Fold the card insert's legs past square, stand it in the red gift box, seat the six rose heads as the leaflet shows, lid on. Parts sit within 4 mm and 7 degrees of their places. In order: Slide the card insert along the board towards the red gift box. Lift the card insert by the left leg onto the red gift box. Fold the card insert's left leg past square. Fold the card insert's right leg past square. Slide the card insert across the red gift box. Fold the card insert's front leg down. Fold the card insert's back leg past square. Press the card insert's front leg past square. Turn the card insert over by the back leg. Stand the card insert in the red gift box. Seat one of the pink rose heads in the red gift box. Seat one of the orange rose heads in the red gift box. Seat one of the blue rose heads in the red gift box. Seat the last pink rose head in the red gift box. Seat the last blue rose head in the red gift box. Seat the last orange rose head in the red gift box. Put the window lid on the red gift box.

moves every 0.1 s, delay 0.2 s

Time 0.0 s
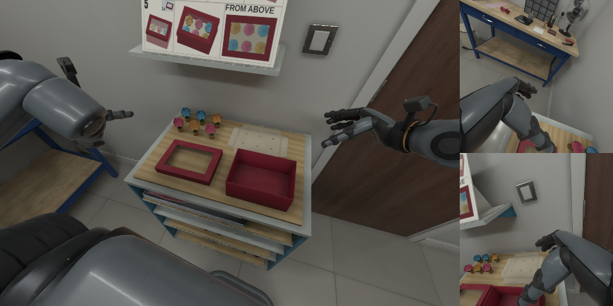C549 R566573337429563531543504590096t517487622i529606624m506607625r482607621e616585226 L419575344512560579591461516096t517513622i529394624m506393625r482393621e380563250 E524549

hold
B500500497
B500500488
B500500475
R501500499 L501500500 B500500462
R502500499 B500500451
L502499500 B500500442
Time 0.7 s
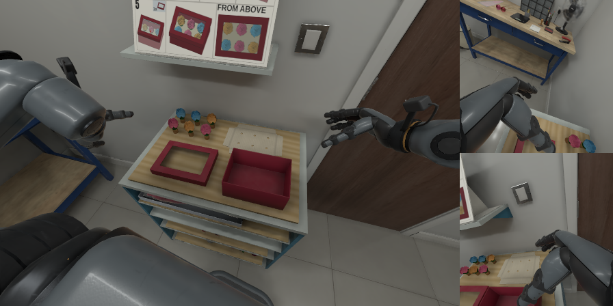C549 R566573337429563531543504590096t517487622i529606624m506607625r482607621e616585227 L419575344512560579590460516096t517513622i529394623m506393625r482393621e380563248 E524549

B500500435
R501500499 L501500501 B500500428
B500500424
B500500421
B500500422
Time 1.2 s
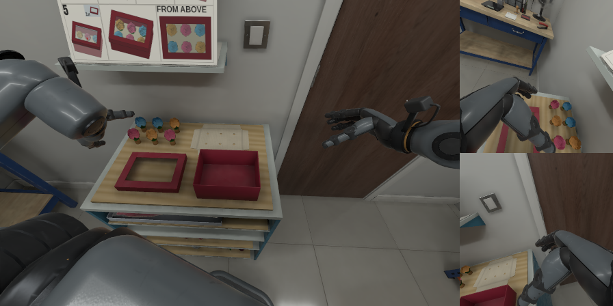C549 R566573337429563531543504590096t517487622i529606624m506607625r482607621e616585229 L420575344512560579590461516096t517513622i529394623m506393625r482393621e379562247 E524549

B500500422
B500500425
B500500431
B500500439
B500500448
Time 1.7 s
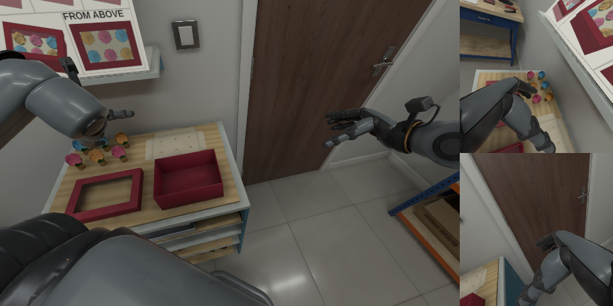C549 R566573337429563531543504590096t517487622i529606624m506607625r482607621e616585225 L420575344512560579591461516096t517513622i529394623m506393625r482393621e380562251 E524549

L499500499 B500500458
R499500501 B500500469
B500500481
R498499501 L499500500 B498500493
L498500499 B489500500
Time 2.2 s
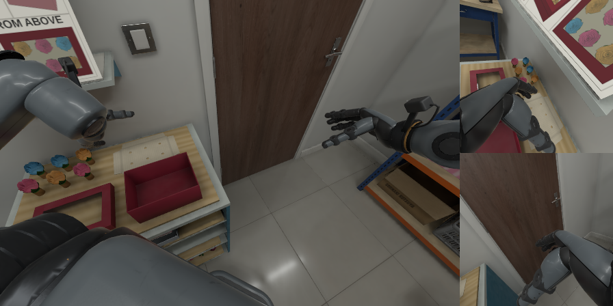C549 R566573337429563531543504590096t517487622i529606624m506607625r482607621e616585226 L420575344512560579591461516096t517513622i529394623m506393625r482393621e379562250 E524549

B474500501
B461500501
B455500500
B460500500
B473500500
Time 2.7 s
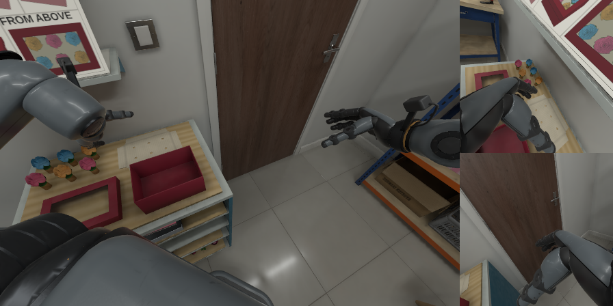C549 R566573337429563531543505590096t517487622i529606623m506607625r482607621e616585224 L419575344512560579591461516096t517513622i529394623m506393625r482393621e379562249 E524549

B489500501
B499500507
B501500517
B500500530
R497498497 L497499496 B500500542
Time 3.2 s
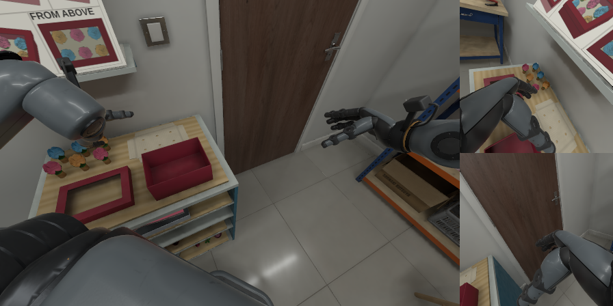C549 R566573337429563531543505590096t517487622i529606623m506607625r482607621e616585224 L419575344512560579591461516096t517513622i529394623m506393625r482393621e379563250 E524549

B500500551
B500500559
R500501502 L500500502 B500500565
B500500572
R498499499 B500500576
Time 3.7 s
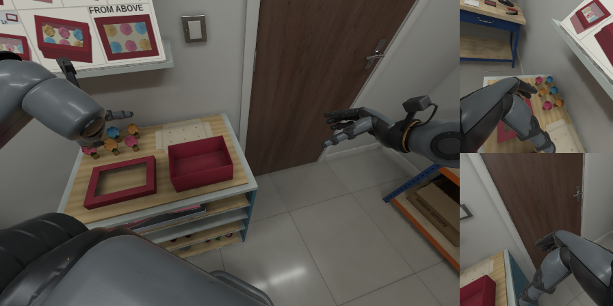C549 R566573337429563531543504590096t517487622i529606623m506607625r482607621e616585223 L419575344512560579591461516096t517513622i529394623m506393625r482393621e380563252 E524549

B500500580
L499500499 B500500581
B500500581
B500500578
R500500500 B500500575
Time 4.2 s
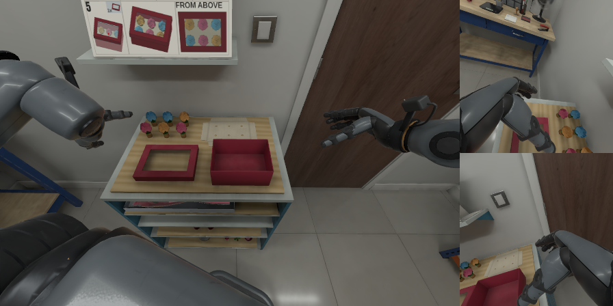C549 R565573337429563531543504590096t517487622i529606623m506607625r482607621e616585222 L419575344512560579591461516096t517513622i529394623m506393625r482393621e381563253 E524549

L500500500 B500500570
B500500564
L501500500 B500500556
R501500499 B500500547
B500500538
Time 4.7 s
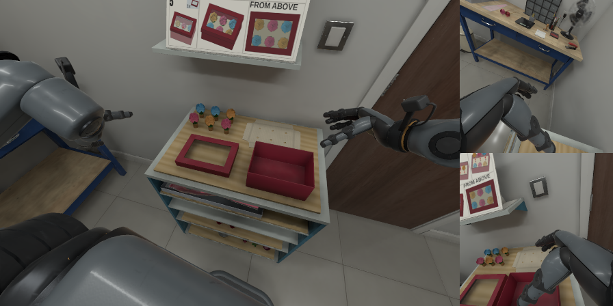C549 R565573337429563531543504590096t517487622i529606623m506607625r482607621e616585224 L419575344512560579591461516096t517513622i529394623m506393625r482393621e381563251 E524549

L501500500 B500500527
R501500499 B500500515
R502500499 L502500501
hold
hold
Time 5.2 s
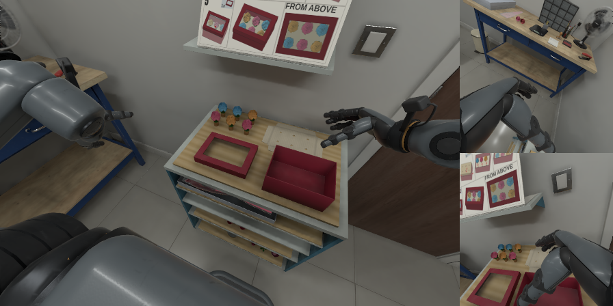C549 R565573337429563531543504590096t517487622i529606623m506607625r482607621e616585226 L419575344512560579591461516096t517513622i529394623m506393625r482393621e380563250 E524549

hold
hold
hold
E488498
E462493
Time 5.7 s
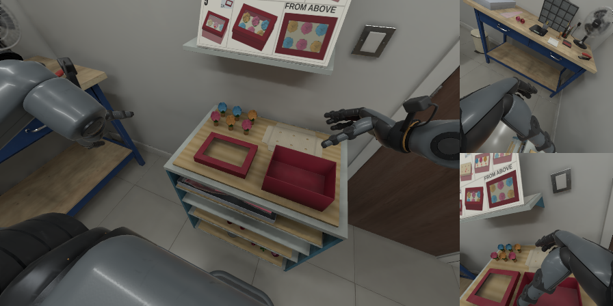C549 R566573337429563531543504590096t517487622i529606623m506607625r482607621e616585226 L419575344512560579591461516096t517513622i529394623m506393625r482393621e380563250 E524549

E432488
E412485
E413485
E437489
hold
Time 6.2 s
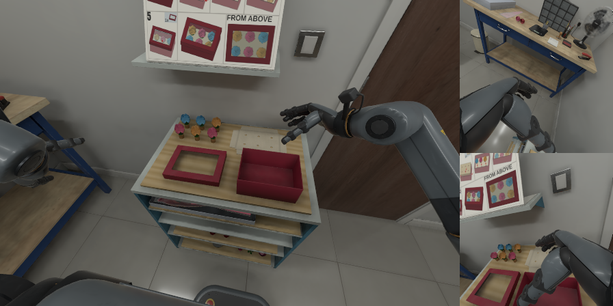C546 R534574350423563510517504598096t517487622i529606623m506607625r482607621e613586257 L391576316490560579583461540096t517513622i529394623m506393625r482393621e379564215 E508547

hold
hold
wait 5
Rr501487501
Rr503461495
Rr505439469
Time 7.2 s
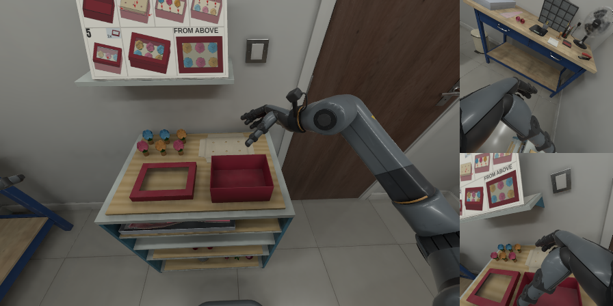C545 R514574353422563497500504600096t517487622i529606623m506607625r482607621e607587275 L379576297477560577575461553096t517513622i529394623m506393625r482393621e383564195 E498545

Rr504447452
Rr501472452
hold
Rr500501490
Rr500500497
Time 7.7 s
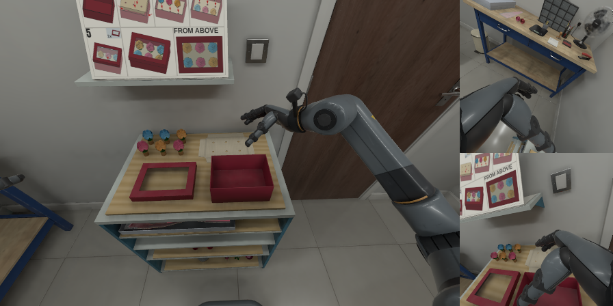C545 R514574353422563497500504600096t517487622i529606623m506607625r487540578e607587275 L379576297477560577575461553096t517513622i529394623m506393625r482393621e383564195 E498545

Rr500500499
Lr501513502
Lr504545493
Lr505561469
Lr504550451
Lr501525454
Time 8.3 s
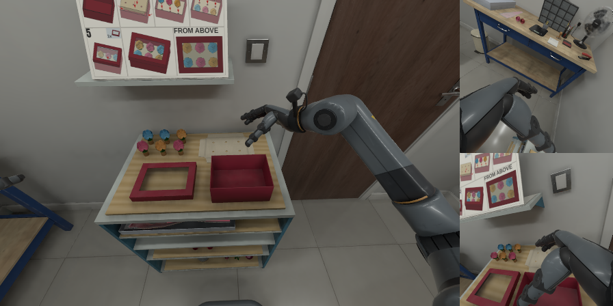C545 R514574353422563497500504600096t517487622i529606623m506607625r487540567e607587275 L379576297477560577575461553096t517513622i529394623m506393625r485422620e383564195 E498545

Lr500506474
hold
Lr500500496
R499499499500500501500
R497497498499500503500
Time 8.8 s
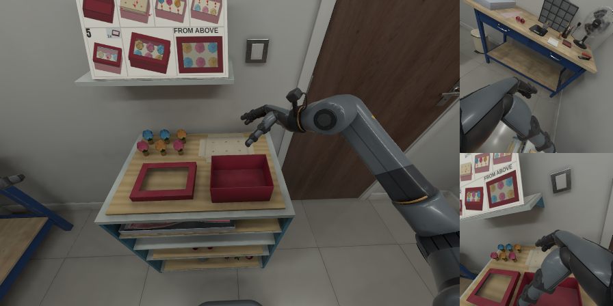C545 R514574353422563497500504600096t517487622i529606623m506607625r487540567e607587275 L379576297477560577575461553096t517513622i529394623m506393625r487460568e383564195 E498545

R494493496497500507500e501499500
R490487493494501512500e503497499
R488482491492501517500e503497498
R486477489489501521500e503498497
R485472487486501526500e503499497
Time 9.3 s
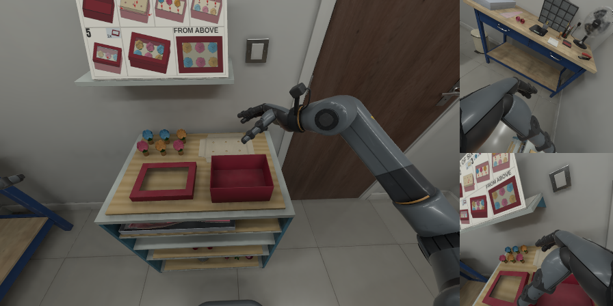C545 R510570351415552494500511599096t517487622i529606623m506607625r487540567e607586274 L379576297477560577575461553096t517513622i529394623m506393625r487460567e383564195 E498545

R486465487482502530500e503499497
R489461488477502534500e504498496
R494458490473502537500e504497496
R500457494468502540500e505498495
R506458500464501542500e505498495
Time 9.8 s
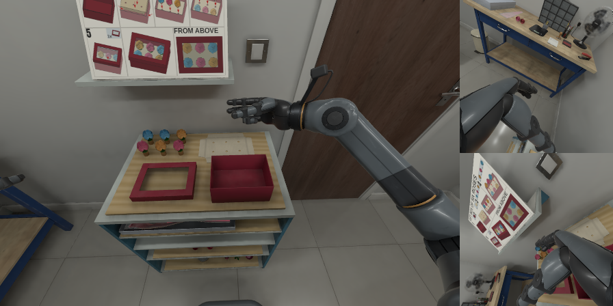C545 R503550344401498489489541591096t517487622i529606623m506607625r487540567e609585273 L379576297477560577575461553096t517513622i529394623m506393625r487460567e383564195 E498545

R514461508459501544500e504497495
R521467516454501546500e505497494
R527477524450502547500e505497494
R532490531446502548500e505497494
R534506535444502549500e505497494
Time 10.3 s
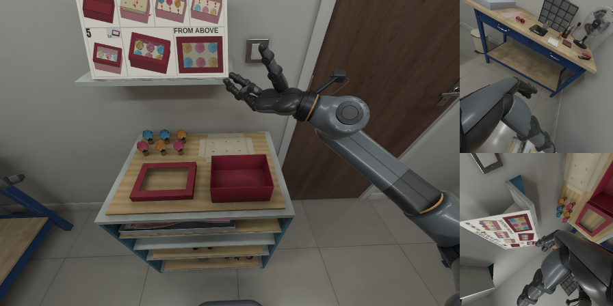C545 R510527349433429523443568546096t517487622i529606623m506607625r487540567e612582271 L379576297477560577575461553096t517513622i529394623m506393625r487460567e383564195 E498545

R535523538442504550500e505496494
R534534537444506548500e504496495
R533537535448509545500e502497499
R531536531453511542500
R528536525456513538500
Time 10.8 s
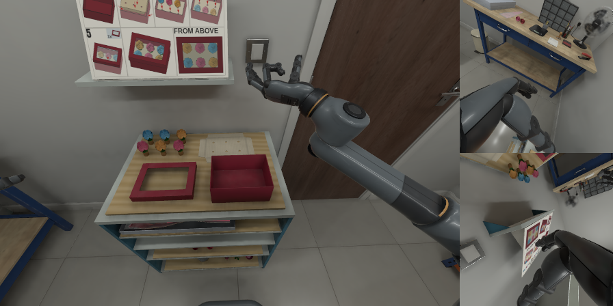C545 R530537371496462592401515501096t517487622i529606623m506607625r487540567e615580268 L379576297477560577575461553096t517513622i529394623m506393625r487460567e383564195 E498545

R523539518458513534500
R517541510460512530500e498497507
R511543502461512527500
R506541494462511524500
R506535489465511521500
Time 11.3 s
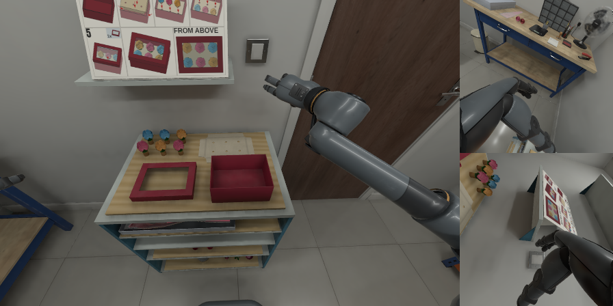C545 R544561381516544588413464534096t517487622i529606623m506607625r487540567e615578270 L379576297477560577575461553096t517513622i529394623m506393625r487460567e383564195 E498545

R509526487469510517500
R511518486473509514500
R511512485477508512500
R508509484479507511500
R506506485482506509500
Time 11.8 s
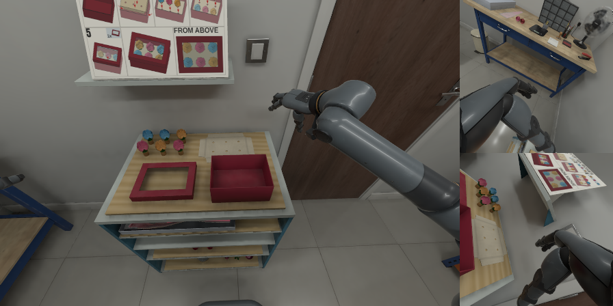C545 R547577374507587550434467567096t517487622i529606623m506607625r487540567e615575272 L379576297477560577575461553096t517513622i529394623m506393625r487460567e383564195 E498545

R504504486484505507500e504491499
R503503487487503506500e504492498
R502501490490502504500e503494499
R501501493492502503500
R501500496495501502500
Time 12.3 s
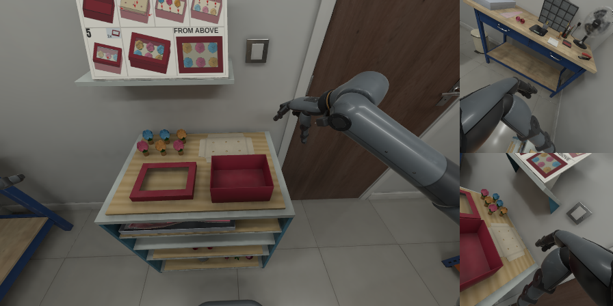C545 R550581365495598518446482582096t517487622i529606623m506607625r487540567e617572270 L379576297477560577575461553096t517513622i529394623m506393625r487460567e383564195 E498545

R500500498
R500500499
hold
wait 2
L502501501500501499500
L507504504501502496500
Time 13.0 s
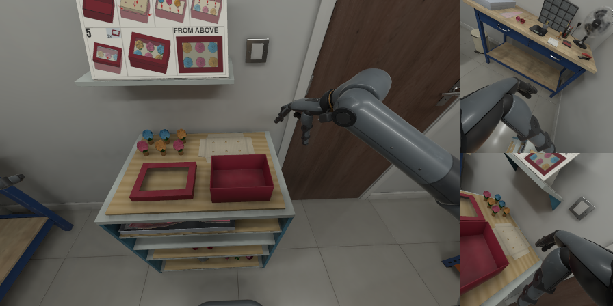C545 R550581363493599512447486584096t517487622i529606623m506607625r487540567e618571271 L379576297477560577575461553096t517513622i529394623m506393625r487460567e383564195 E498545

L513506508502504493500
L519508512503506490500e499503505
L526511515503508487500e498504506
L534511517504510483500e498507507
L541510518505511479500e498510509
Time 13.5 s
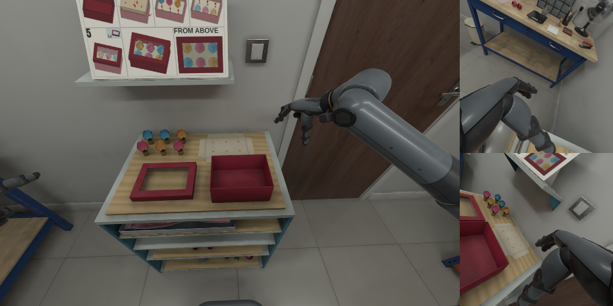C545 R550582363493599512447486584096t517487622i529606623m506607625r487540567e618571270 L386580301490559580573450547096t517513622i529394623m506393625r487460567e383566196 E498545

L548507519506512475500e498510510
L555503520507512472500e498511512
L560497519507512468500e498512514
L565490516506512464500e498513516
L566482513505512461500e498514517
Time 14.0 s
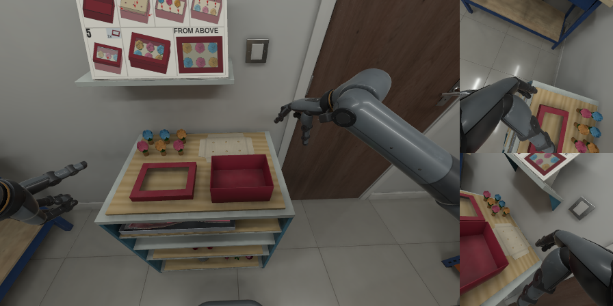C545 R550581363493599512447486584096t517487622i529606623m506607625r487540567e618571270 L412583311530546584551418527096t517513622i529394623m506393625r487460567e381570202 E498545

L564473511504511457500e500515519
L560464510501509454500e499514521
L553456509498507452500e499513523
L544452509495505451500e500512523
L534448512491504450500e500513524
